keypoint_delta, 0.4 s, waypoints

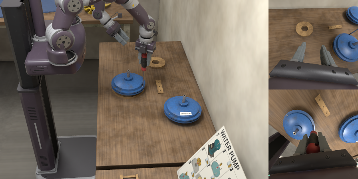R 73 880 1377, -1 100 -1, 92 1 -39, 33. L -34 911 1656, 70 69 -19, -26 0 -97, 48. Base. Camera 1080, 1 61 79, 100 -2 0

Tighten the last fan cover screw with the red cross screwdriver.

R500502497522500513484499491 L501500500498501499499500499 B500500500
